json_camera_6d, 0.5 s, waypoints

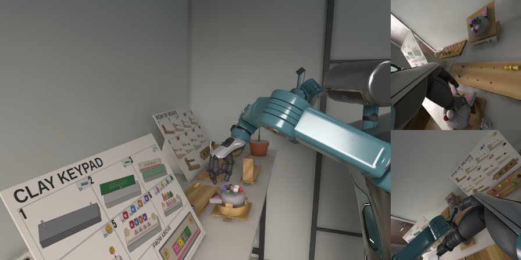R 256 -86 1012, -54 26 -80, -74 29 60, 96, tips 15 -12 123, 21 106 124, 4 106 125. L 82 156 925, -2 98 18, 84 -8 54, 18, tips 16 -24 125, 16 -70 126, 7 -44 73. Camera 408, 0 -98 -18
{"right": {"position": [0.256, -0.086, 1.012], "rotation": [-0.385, -0.922, -0.040, -0.745, 0.285, 0.603], "gripper": 0.096, "thumb": [0.015, -0.012, 0.123], "index": [0.021, 0.106, 0.124], "middle": [0.004, 0.106, 0.125]}, "left": {"position": [0.082, 0.156, 0.925], "rotation": [-0.544, -0.160, 0.824, 0.839, -0.077, 0.539], "gripper": 0.018, "thumb": [0.016, -0.024, 0.125], "index": [0.016, -0.070, 0.126], "middle": [0.007, -0.044, 0.073]}}

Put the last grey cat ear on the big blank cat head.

{"right": {"position": [0.256, -0.086, 1.012], "rotation": [-0.384, -0.923, -0.040, -0.745, 0.283, 0.604], "gripper": 0.096, "thumb": [0.015, -0.012, 0.123], "index": [0.021, 0.106, 0.124], "middle": [0.004, 0.106, 0.125]}, "left": {"position": [0.084, 0.140, 0.886], "rotation": [-0.203, -0.133, 0.970, 0.979, 0.006, 0.206], "gripper": 0.017, "thumb": [0.015, -0.024, 0.125], "index": [0.015, -0.070, 0.126], "middle": [0.007, -0.044, 0.074]}}
